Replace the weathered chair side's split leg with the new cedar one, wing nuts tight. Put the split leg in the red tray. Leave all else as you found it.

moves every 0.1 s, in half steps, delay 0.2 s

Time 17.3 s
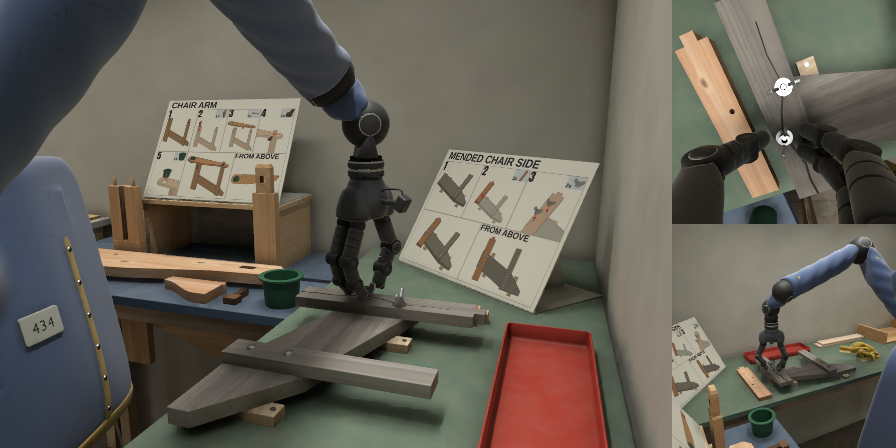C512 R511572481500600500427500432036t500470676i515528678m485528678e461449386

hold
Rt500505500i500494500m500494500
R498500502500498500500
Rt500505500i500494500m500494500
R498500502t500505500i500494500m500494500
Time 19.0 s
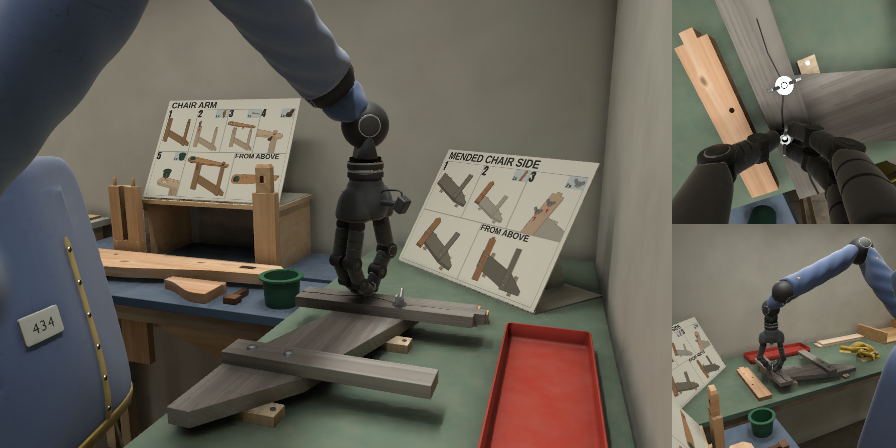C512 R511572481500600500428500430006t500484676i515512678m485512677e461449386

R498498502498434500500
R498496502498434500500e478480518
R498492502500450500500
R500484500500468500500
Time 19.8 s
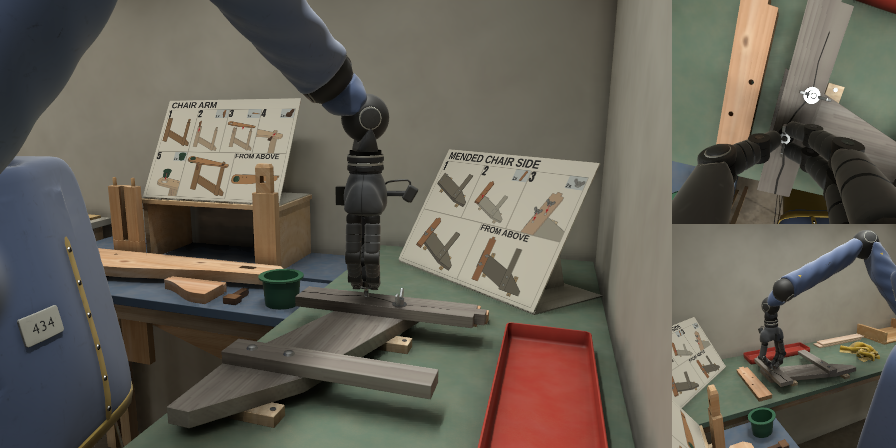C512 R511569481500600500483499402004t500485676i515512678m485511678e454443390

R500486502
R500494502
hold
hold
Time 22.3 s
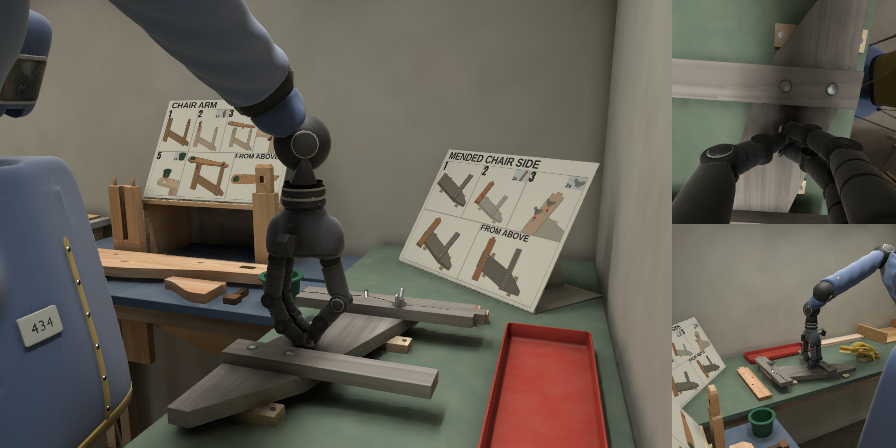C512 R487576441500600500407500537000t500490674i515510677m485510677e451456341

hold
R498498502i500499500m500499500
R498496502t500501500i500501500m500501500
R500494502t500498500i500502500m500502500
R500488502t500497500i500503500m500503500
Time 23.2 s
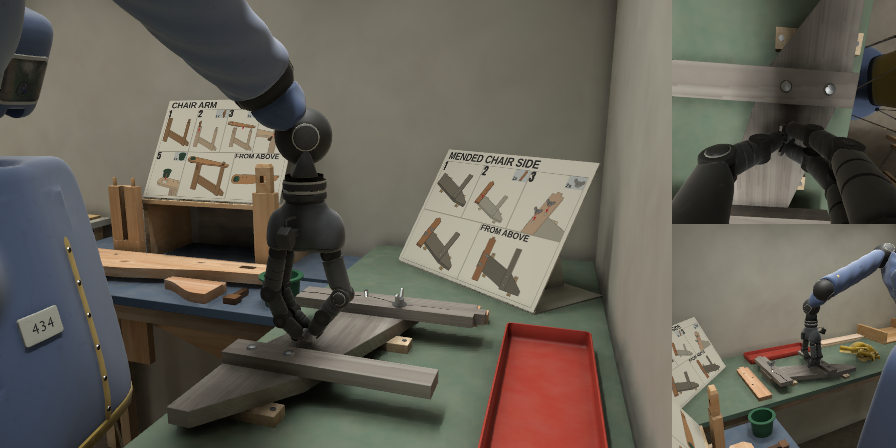C512 R488572441500600500407500537004t500486675i515513678m485513677e449454341

R576488559t500495501i500510500m500510500
R577494561t500497501i500506500
R575496561m500502501
R575496561i500501500e538506575
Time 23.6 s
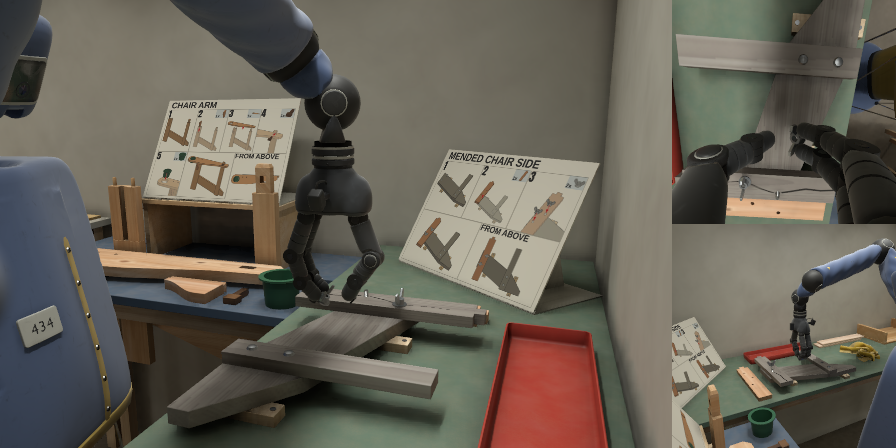C512 R499564450499600500407499537028t500476676i515527678m485527677e451450353

R575496563i500499500m500498500e535506579
R572502559i500497500m500497500e534512572
R549524542i500496500m500496500
R524546521i500496500m500496500
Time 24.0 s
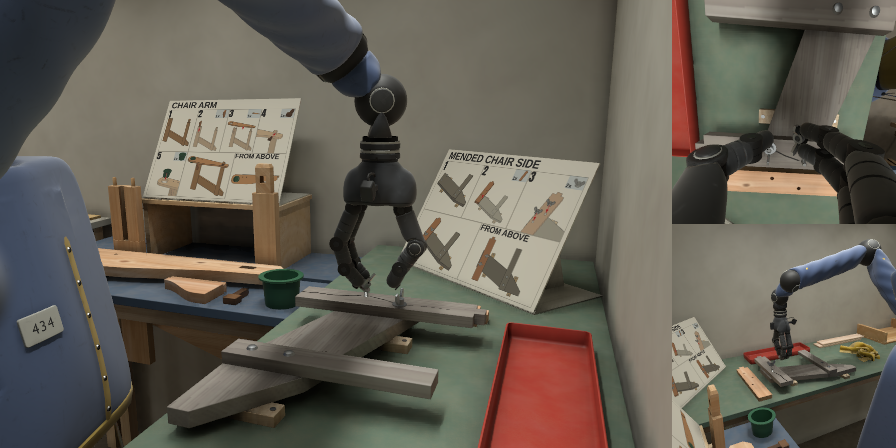C512 R514563462499600500407499537032t500475676i515530678m485530678e460451370

R507546507m500496500
R500534502i500497501
R496518502
hold
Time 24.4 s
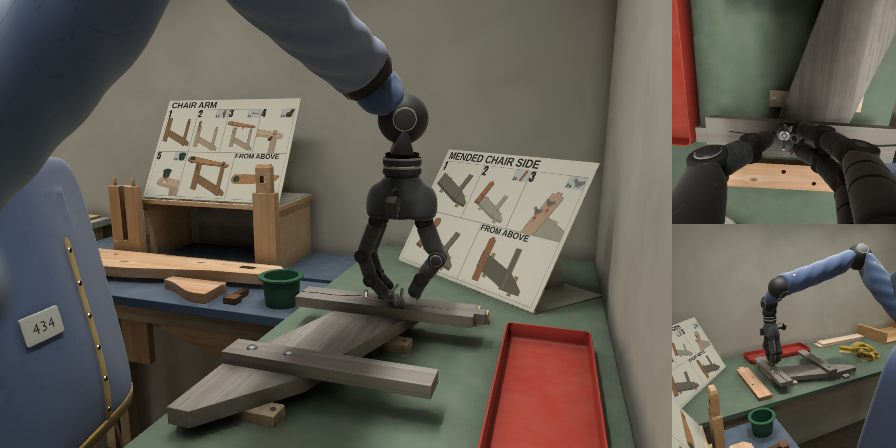C512 R524571469499600500407499537028t500475676i515525678m485525678e466456377

Ri500495499m500496499
Ri500494499
Rt500495500i500498499m500500499
R504500500t500490500i500504498m500506499
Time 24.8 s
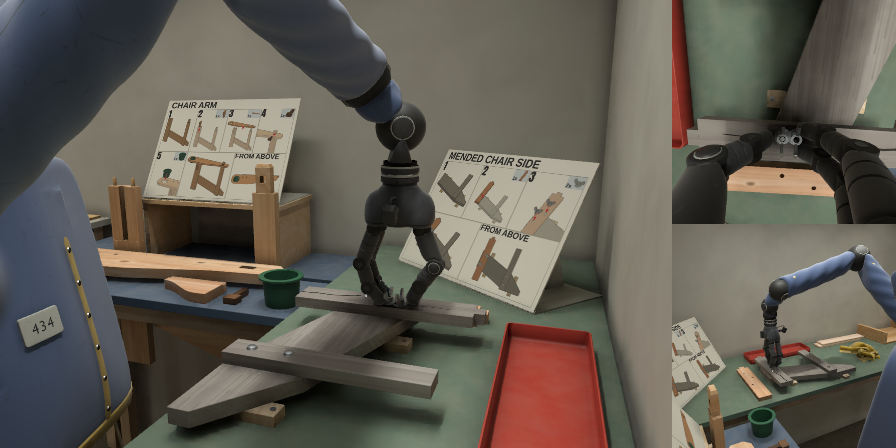C512 R523573470499600500407499537030t500475676i515528679m485527679e468458377

R502498500i500505498m500507499
R498498504i500504498m500506499
R491496505i500503500m500503500
R489496507m500501500
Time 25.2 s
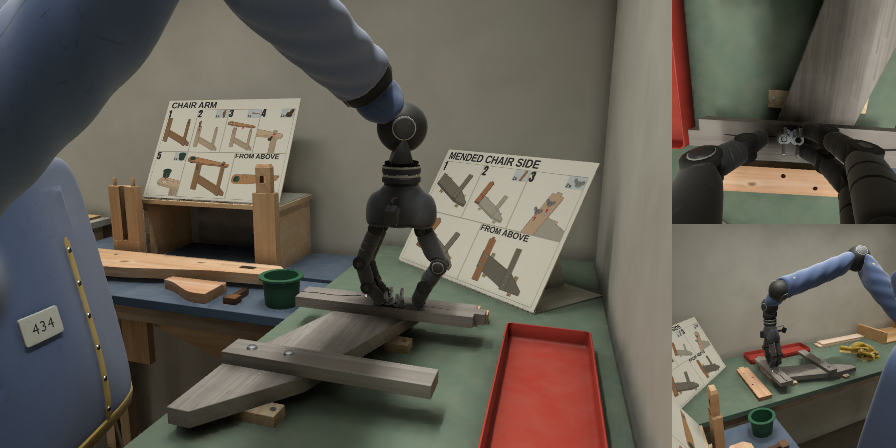C512 R524573470499600500407499537040t500468677i515531678m485530678e468458377

R489496505i500501501
R489498505
Ri500499500
R496498504
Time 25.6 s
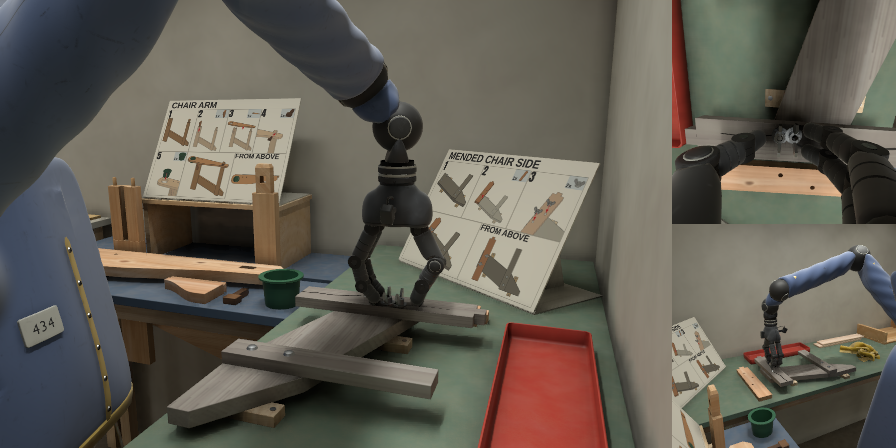C512 R522573470500600500407500537047t500465676i515534678m485534678e467457376

hold
hold
hold
R496478502500480500500t500497500i500503500m500502500
R496460504500456500500e470466513
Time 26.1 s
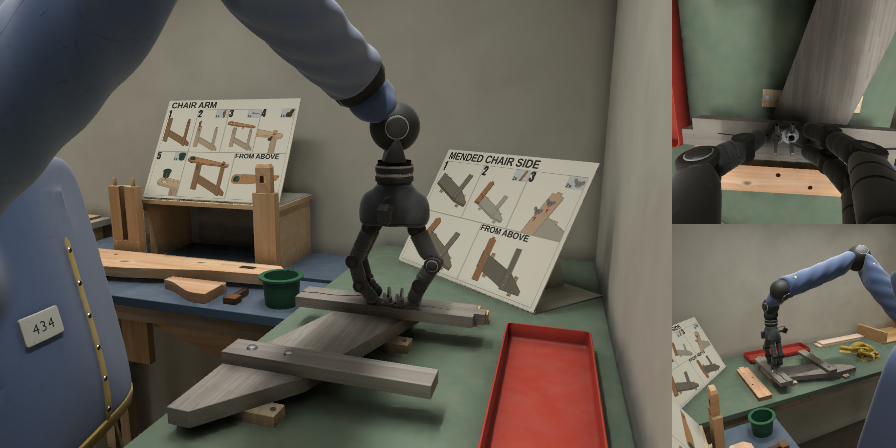C512 R521573471500600500407500537046t500465676i515534678m485534678e467457376

R491464505500436498500
R489480505498422500500
R491492505498416500500
R491496505500416500500e474476517
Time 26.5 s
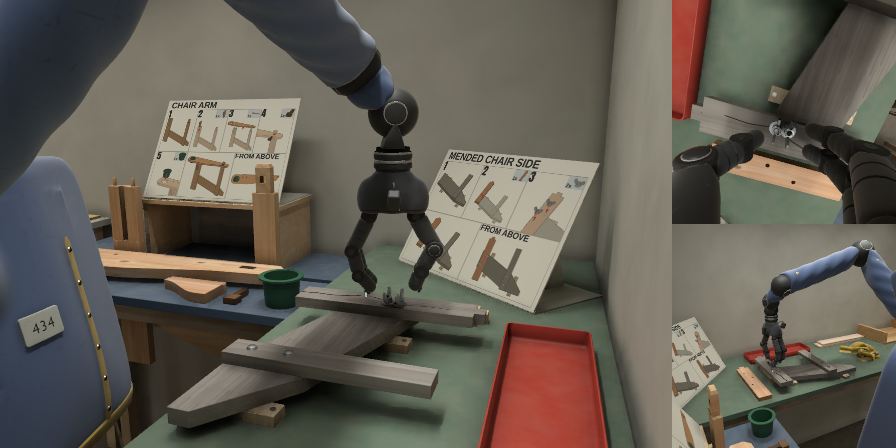C512 R520567471500600500400500508051t500462676i515536678m485536678e462451378

R487494505500414500500
R487496505500418500500
R491506505500430500500
R494520503500446500500
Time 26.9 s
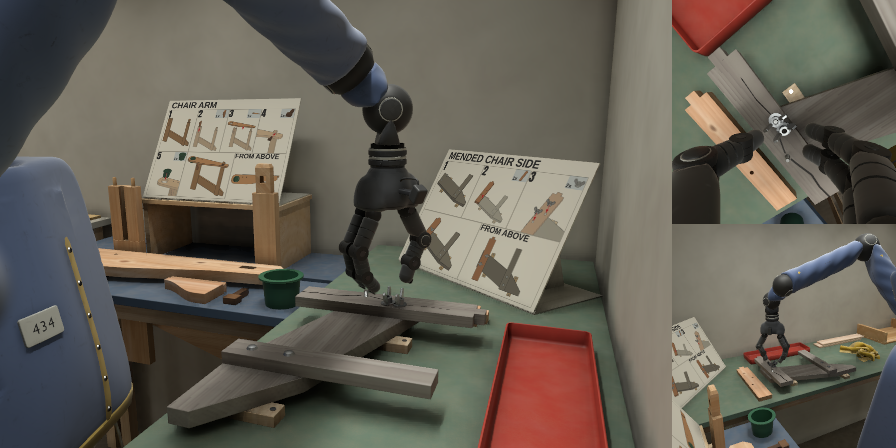C512 R518566472500600500416500445052t500462676i515536678m485536678e455445382

R496524504500472500500
R498522502500492500500e510506501
R498512502e506504501
R498502502
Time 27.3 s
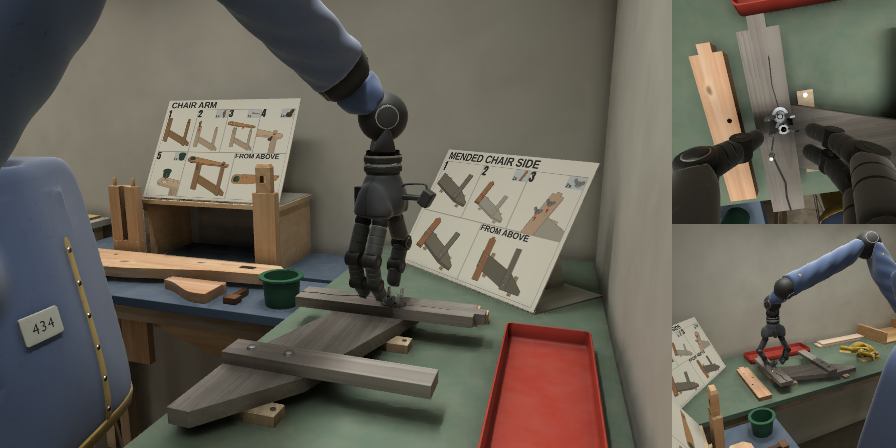C512 R517570472500600499445499417052t500462676i515536678m485536678e454444385

hold
hold
Rt500504500i500496500m500497500
Rt500512500i500488500m500489500
Rt500512500
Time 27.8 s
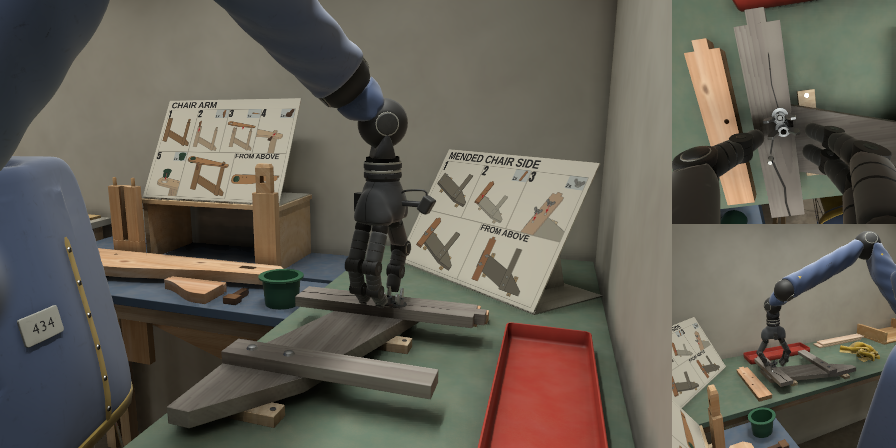C512 R517572472500600500445500417052t500462676i515536678m485536678e454444385

Rt500501500i500499500m500500501
Rt500502499i500498499m500501500
Rt500503498i500497498m500500499
Rt500506499i500495499m500496499
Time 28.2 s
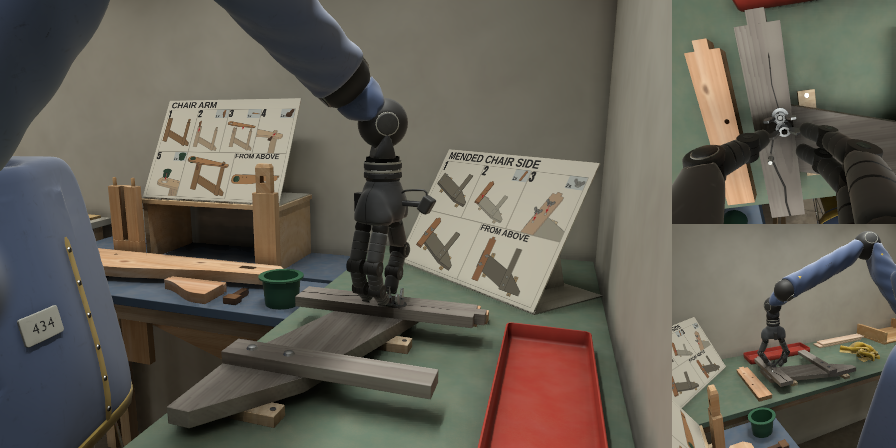C512 R517572472500600500445500417036t500470677i515530679m485528678e454444385

Rt500505499
Rt500504499m500498500
Ri500494499
Ri500493499
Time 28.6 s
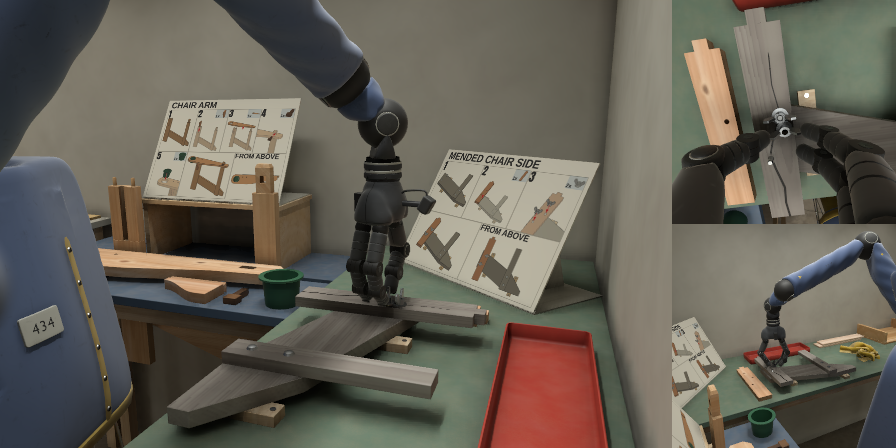C512 R517572472500600500445500417035t500471676i515530678m485527677e454444385

hold
R496492504
R496486504
R493478505
R491474505
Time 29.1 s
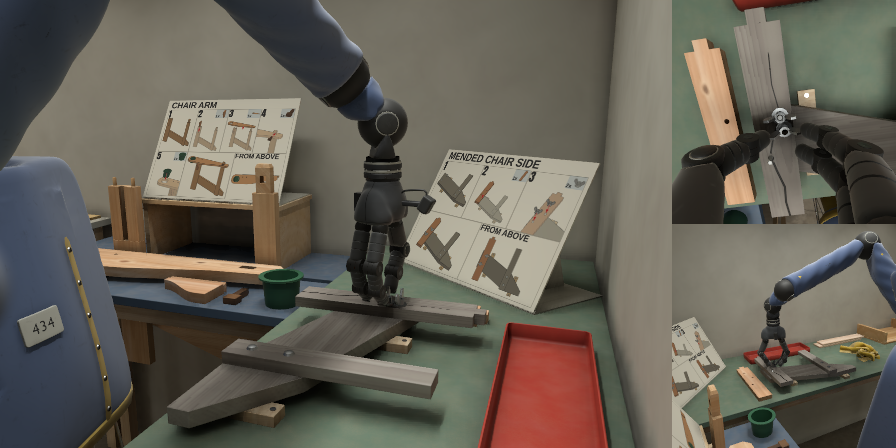C512 R517571472500600500445500417034t500471676i515530678m485526677e454444385

R494482503
hold
hold
R474500481500500504500
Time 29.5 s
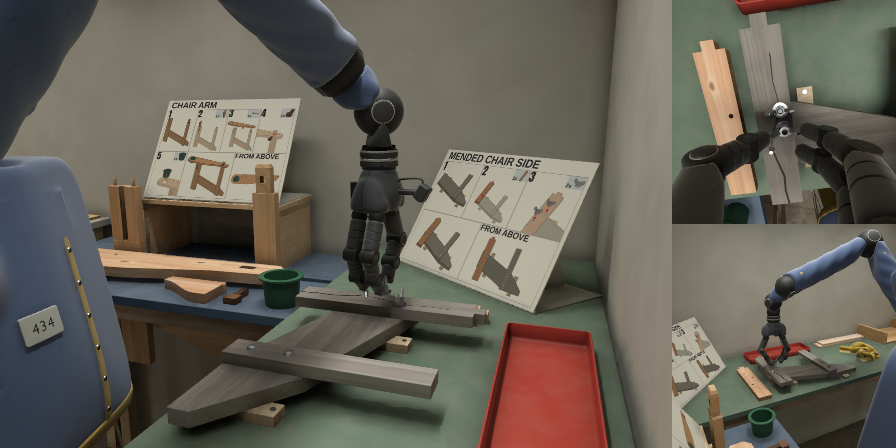C512 R516567472500600500445500417034t500471676i515530678m485526677e452442385

R448502460499500508500
R439502451499500508500
R441502453497500508500e479492455
R443504455497500508500e478494461
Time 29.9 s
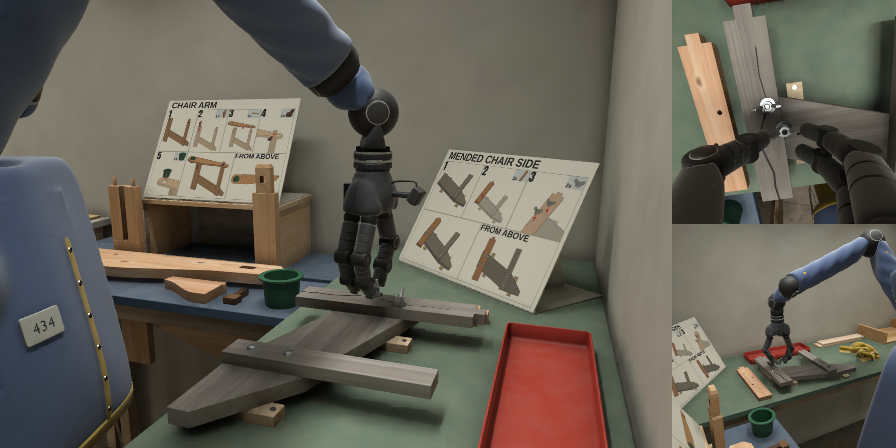C512 R510568468497600499445498417034t500471676i515530678m485526677e450442379

R446508459497500510500
R465522472
R482534486
R492532497
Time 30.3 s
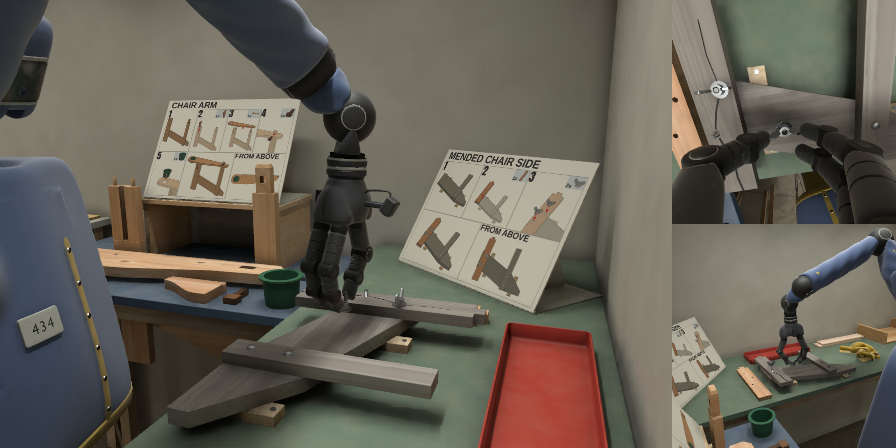C512 R498569457492600498445494417034t500471676i515530678m485526677e446441369

R498520502
R498508502
hold
hold
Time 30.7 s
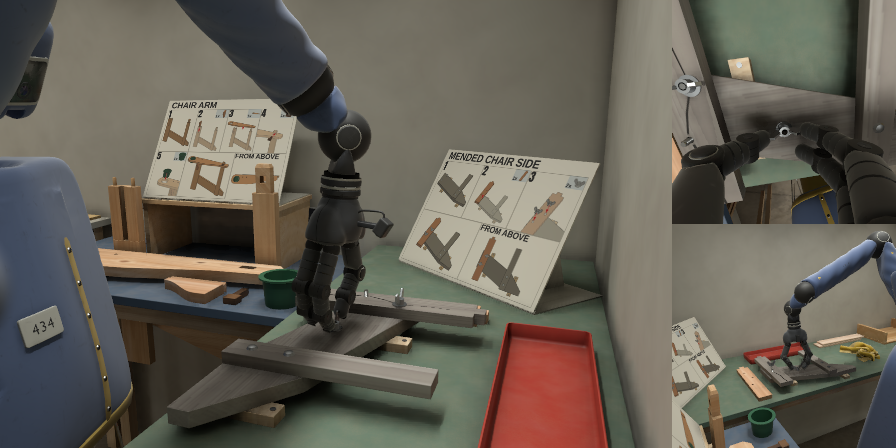C512 R496576455491600498445493417034t500471676i515530678m485526677e449443367

hold
Rt500502500i500497499
Rt500501500i500499500
Rt500498500i500502500m500502500
Rt500497500i500503500m500503500
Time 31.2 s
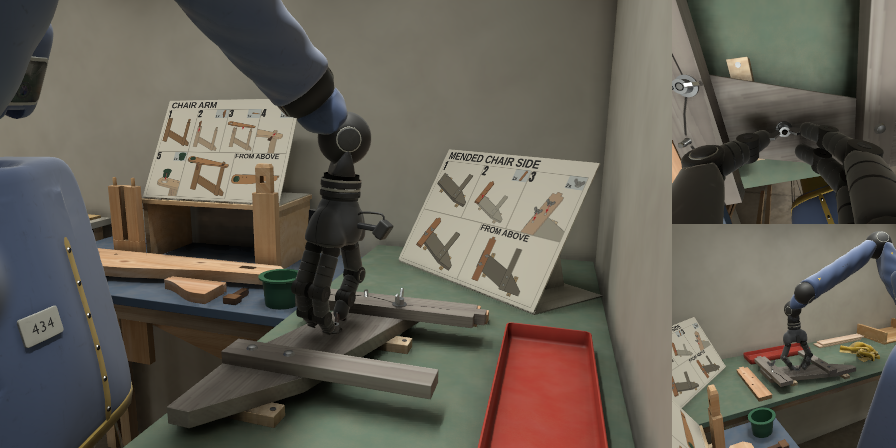C512 R496576455491600498445493417034t500471676i515530678m485526677e449443367

Rt500496500i500504500m500505500
Rt500495500i500504500m500506500
R498500502m500505501
Rm500504501
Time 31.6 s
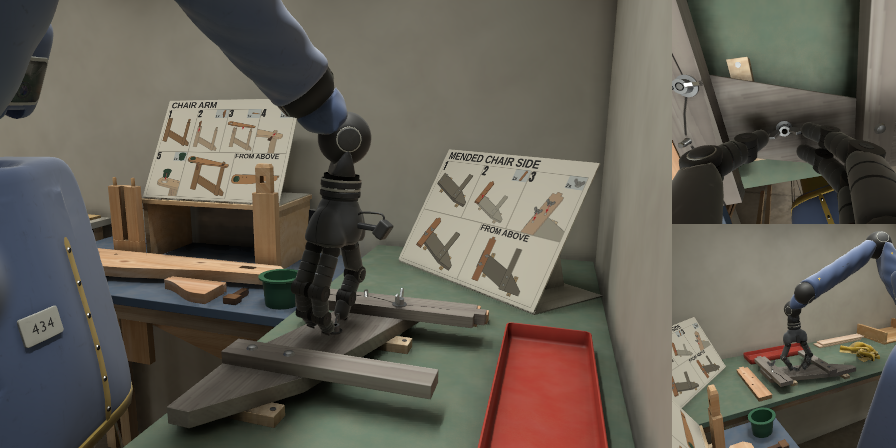C512 R496576455491600498445493417041t500468677i515533679m485529677e449443367

hold
hold
R500496502m500501500
hold
R498488502
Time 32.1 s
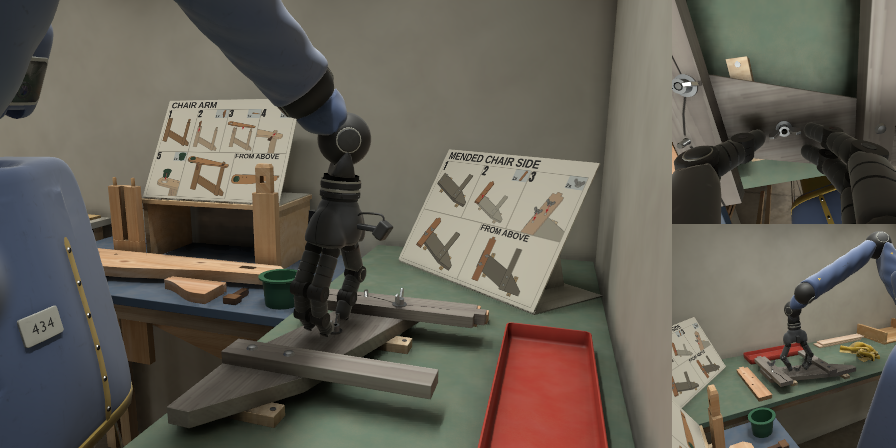C512 R496576455491600498445493417048t500464677i515535679m485534678e449444367

R498476502
R498468502
R498466504e483486506
R500472504
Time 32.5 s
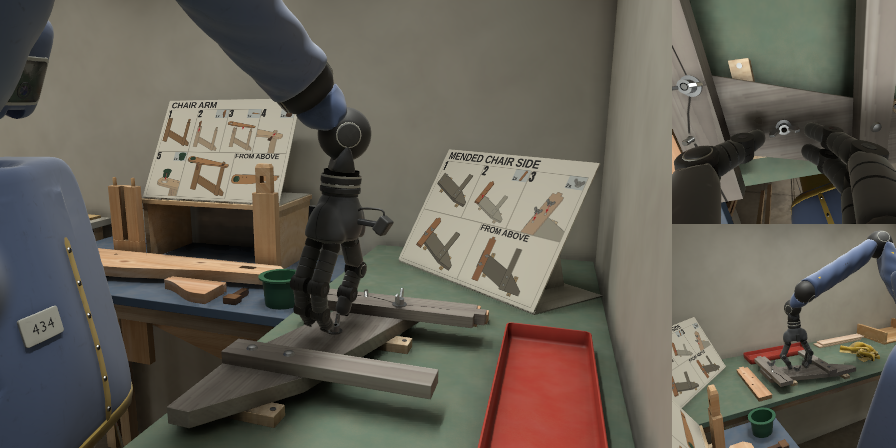C512 R496574455491600498445493417049t500464677i515535679m485535678e448443367

hold
hold
hold
R498498502
